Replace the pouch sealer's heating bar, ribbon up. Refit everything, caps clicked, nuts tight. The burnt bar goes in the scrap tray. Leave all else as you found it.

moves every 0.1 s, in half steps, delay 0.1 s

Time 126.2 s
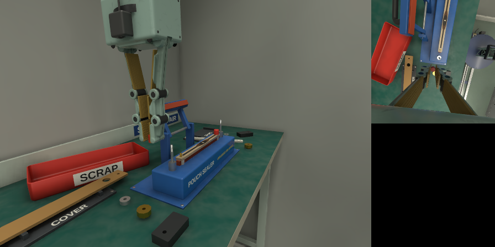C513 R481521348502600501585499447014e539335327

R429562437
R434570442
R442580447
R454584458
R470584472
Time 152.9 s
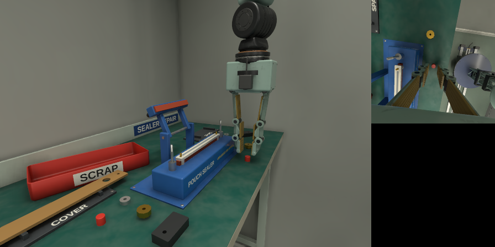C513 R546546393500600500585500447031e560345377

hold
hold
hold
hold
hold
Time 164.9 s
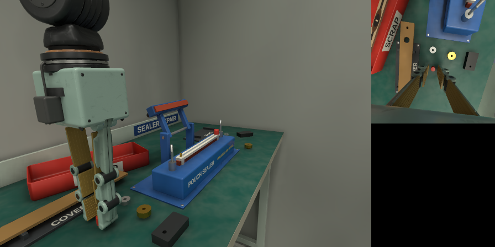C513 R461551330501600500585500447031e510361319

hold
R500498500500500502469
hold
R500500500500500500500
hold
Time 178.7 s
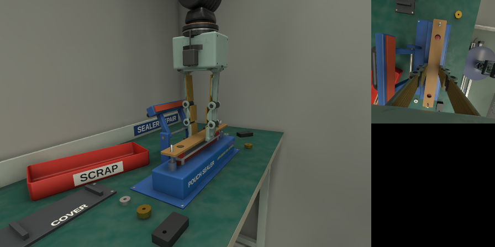C513 R511531384500600500585500447038e549339356

R500520500
R500512500
hold
hold
R500502500
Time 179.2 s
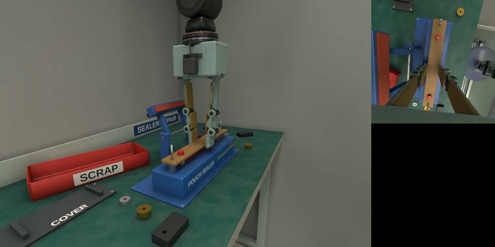C513 R511536384500600500585500447038e546342357

hold
hold
R500502500500500500516
hold
hold
hold
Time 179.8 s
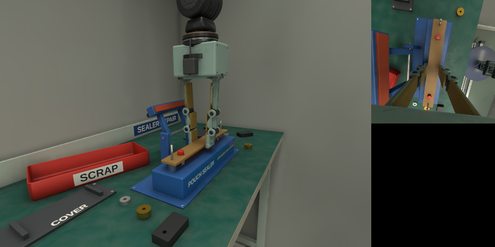C513 R511536384500600500585500447045e546342357

hold
hold
R500496500
R500478500
R501460492
R507452463
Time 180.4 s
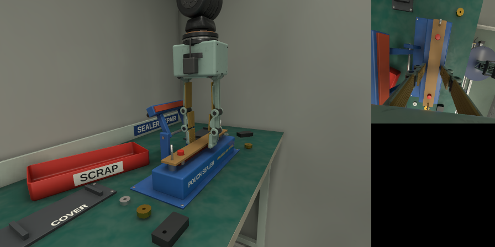C513 R511534384500600500585500447054e547341357

R511458430500500500494
R513482403
R514508393
R505526390
R493528390
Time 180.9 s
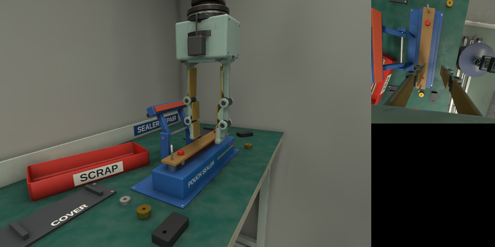C513 R513527365499600502584501446054e549332342

R475530392
R460530397
R445530405
R433532412
R433540420
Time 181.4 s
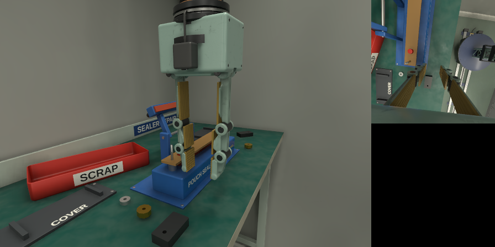C513 R506535338500600502584501446048e536336325

R440546431
R459544453
R479536477
R493520491
R496508499
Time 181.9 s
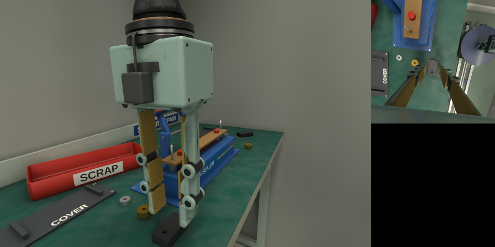C513 R493545323501600502585500447048e522346315

hold
hold
hold
hold
R500514500
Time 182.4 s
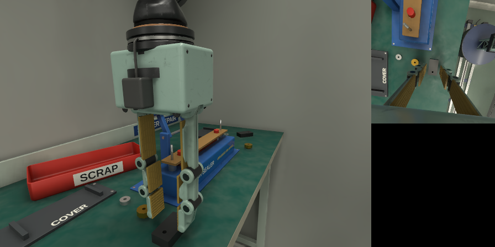C513 R493546323500600500585500447048e522347316

R498528500
R498532500
R500526500
hold
R500506500
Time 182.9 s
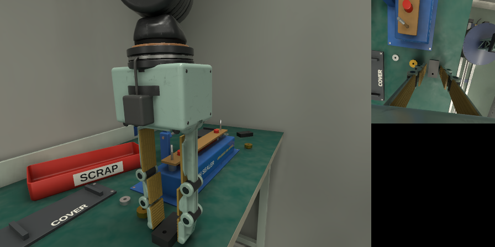C513 R493551323500600500585500447048e517352317

hold
R500500500500500500460
R500500500500500500460
R500500500500500500460
R500500500500500500460
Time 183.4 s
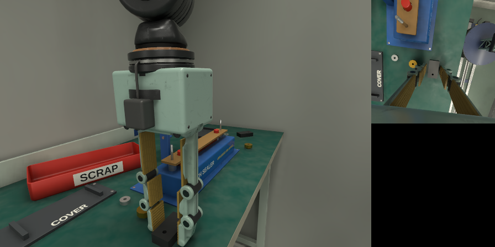C513 R493552323500600500585500447044e517352317

R500500500500500500466
hold
R500498500
R500482502
R501460504
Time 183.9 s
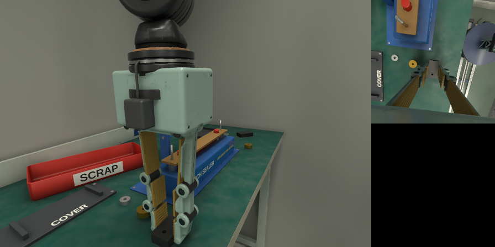C513 R493552323500600500585500447033e517352317

R501432510
R499412520
R501408536
R503414552
R503426568
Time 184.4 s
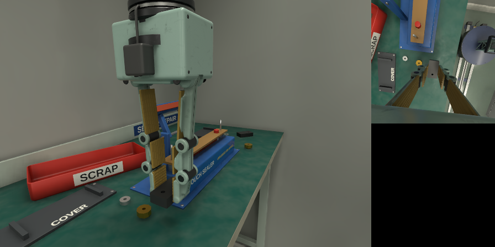C513 R493534327499600500585501447033e532338317

R505436578
R504450588
R505462592
R504486586
R502510572
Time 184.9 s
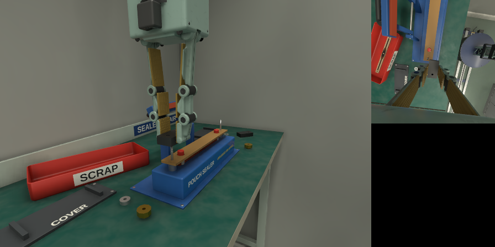C513 R494518348500600499585500447033e546329328

R500526544
R500530518
R500520502
R502508500
hold
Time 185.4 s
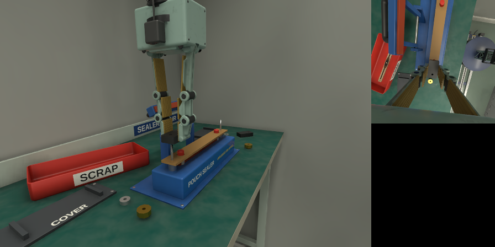C513 R494522358500600500585500447033e544333334

hold
hold
R498506500
R498514500
R500522500
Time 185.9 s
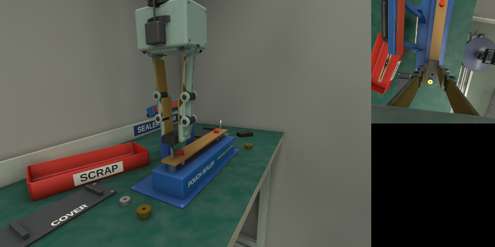C513 R495523358500600500585500447033e544333335

R502524500
R500530500500500502500
R500530500
R500528500
R500522500
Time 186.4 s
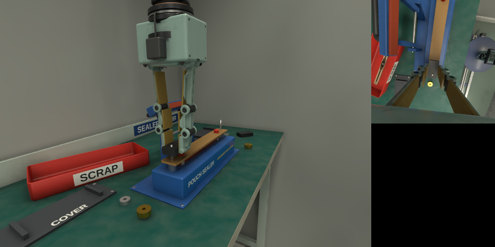C513 R494530358500600500585500447033e539338337

R500510500
hold
R500502500
hold
hold
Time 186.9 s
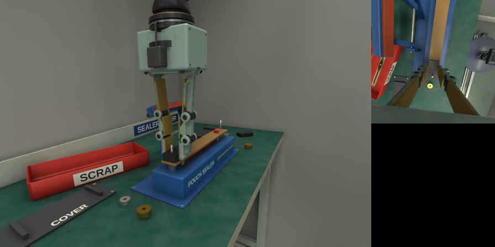C513 R495532358500600500585500447033e537340338

R500502500500500500515
hold
hold
hold
R500500500
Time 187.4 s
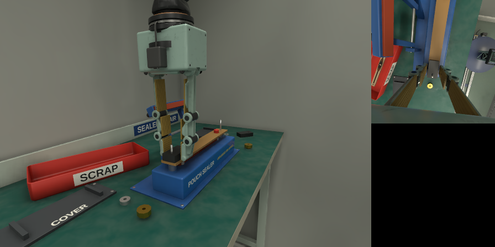C513 R494533358500600500585500447048e537340338

hold
R500490500
R500474500
R495458491
R485448476
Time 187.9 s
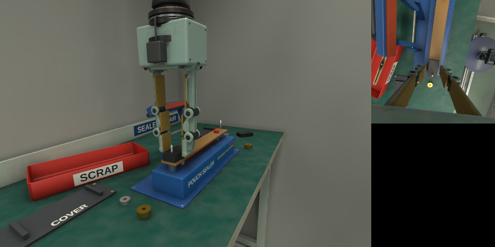C513 R494529358500600500585500447048e539338337

R472462455500500498488
R457492435
R444526427
R434544434
R428550463
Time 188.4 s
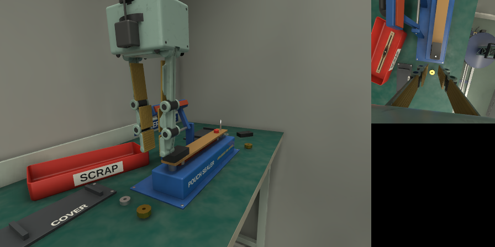C513 R484526343501600501585500447036e537336326

R427558500
R435566523
R453574527
R472568518
R487550510
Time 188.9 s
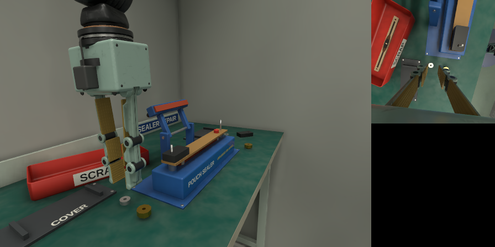C513 R468543344503600500585498447036e520352327

R497528505
R500512502
hold
hold
hold
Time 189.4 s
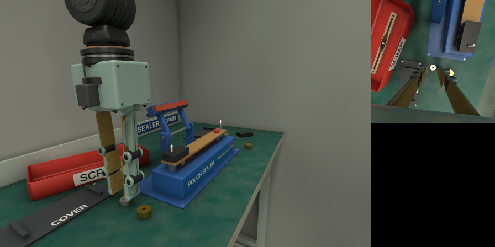C513 R467548345501600500585499447036e516357329

hold
R500510500
R500520500
R498524500
R500518500
R500510500
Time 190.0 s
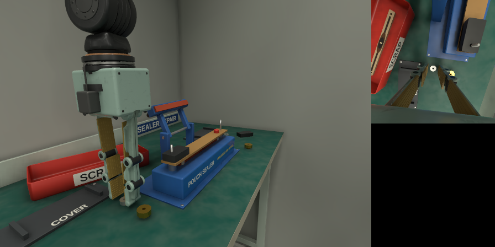C513 R467551345501600500585500447036e514359330

hold
R500500500
R500500500500500502464
hold
hold
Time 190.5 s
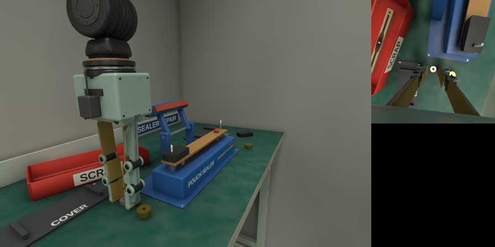C513 R467552345500600500585500447036e513360330

hold
hold
hold
R500498500
R502480500
